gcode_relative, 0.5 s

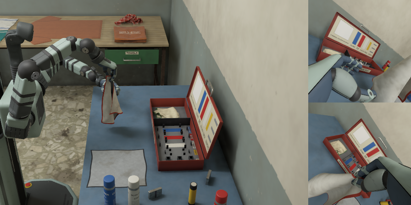R 491 -58 331, 0 1 -100, 99 13 0, 0, tips 12 37 104, 19 42 105, 4 39 106, -10 38 102. L 481 129 154, 0 -100 -9, -100 0 -1, 57, tips 13 -4 104, 18 -74 105, 4 -74 105, -11 -75 102. Base. Camera 556 -1609 1132, 8 85 -52, 100 -8 3

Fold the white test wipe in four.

G4 P0
